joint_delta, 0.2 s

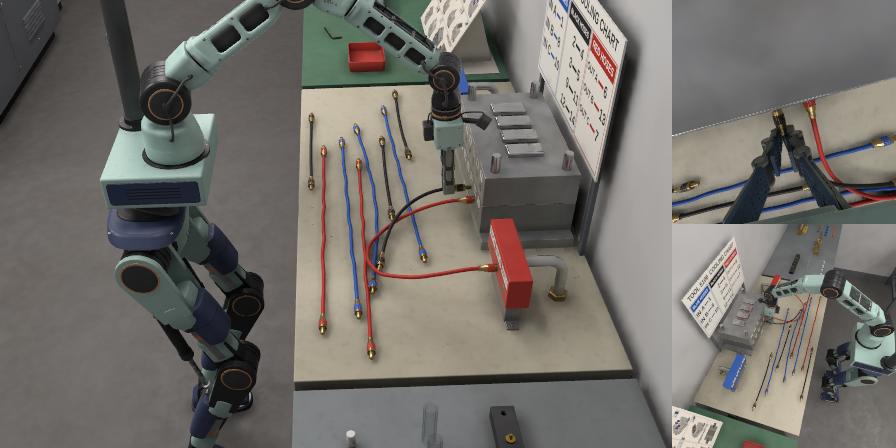R joints -9 49 -18 79 17 50 -13, 640 -24 67, 8 -1 -100, 0 -100 1, 9. Torso joints 387. Base. Camera 384 -1483 1095, 0 79 -61, 100 -2 -3

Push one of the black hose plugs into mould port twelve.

R504514501471500514504491 B500500500
